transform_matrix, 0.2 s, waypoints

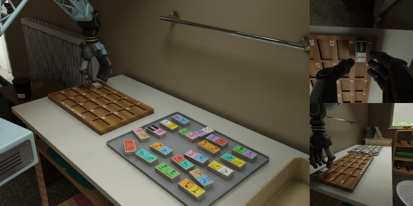R 865 352 830, 5 -2 -100, 96 -26 5, 39, tips 0 -32 176, 30 30 178, 0 30 178, -30 31 178. Camera -145 -607 1365, 76 47 -44, 53 -85 1
matrix: 0.264 0.963 0.045 0.865 0.964 -0.264 -0.018 0.352 -0.006 0.049 -0.999 0.830; gripper: 0.039; thumb: 0.000 -0.032 0.176; index: 0.030 0.030 0.178; middle: 0.000 0.030 0.178; ring: -0.030 0.031 0.178

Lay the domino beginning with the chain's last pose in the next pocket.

matrix: 0.265 0.963 0.044 0.852 0.964 -0.265 -0.018 0.300 -0.006 0.047 -0.999 0.836
